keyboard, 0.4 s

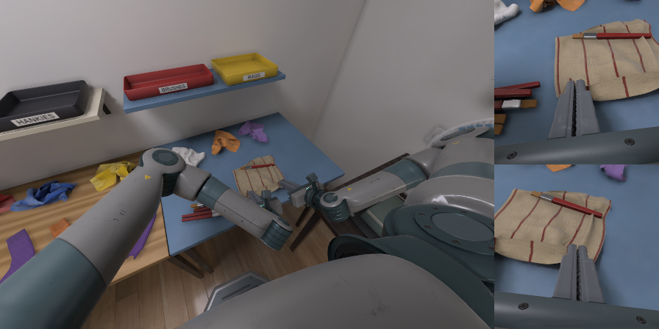R 158 607 413, -40 57 72, 89 5 46, 2. L 18 605 355, -23 57 79, 95 -5 31, 2. Base. Head -23 49. Camera 651, 0 76 65, 100 0 0

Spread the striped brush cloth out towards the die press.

R> d1 z32 L> d1 s1 z32
